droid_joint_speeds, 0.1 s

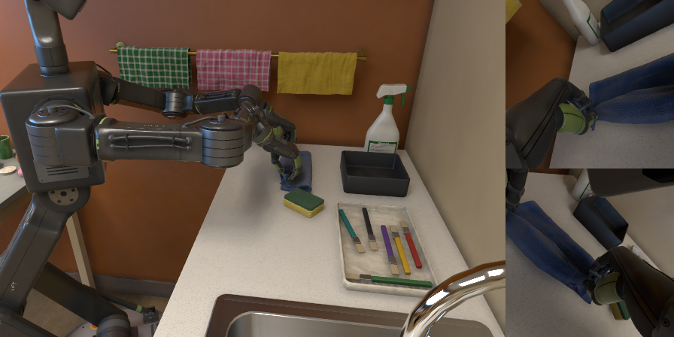R joints 88 19 -99 87 46 -77 89, 595 -53 948, 8 -2 -100, 97 -21 8, 0, tips 16 46 120, 18 62 125, 3 59 125, -12 54 121, -28 57 109. L joints 63 22 -56 76 32 -72 41, 659 120 948, 9 0 -100, -100 4 -9, 0, tips 19 -45 122, 19 -60 127, 4 -54 125, -13 -50 122, -27 -52 109. Torso joints 439. Base. Camera 214 -983 1483, 25 85 -46, 96 -28 0

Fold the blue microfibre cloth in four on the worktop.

[0.05, 0.02, 0.06, -0.16, 0.08, 0.06, -0.19, 1.00, 0.000, 0.000, 0.000, 0.000, 0.000, 0.000, 0.000, 0.000, 0.000, 0.000, 0.000, 0.000, 0.000, 0.000, 0.000, 0.16, -0.16, 0.02, -0.27, 0.05, 0.01, -0.10, 1.00, 0.000, 0.000, 0.000, 0.000, 0.000, 0.000, 0.000, 0.000, 0.000, 0.000, 0.000, 0.000, 0.000, 0.000, 0.000, 0.000, 0.000, 0.000, 0.00]
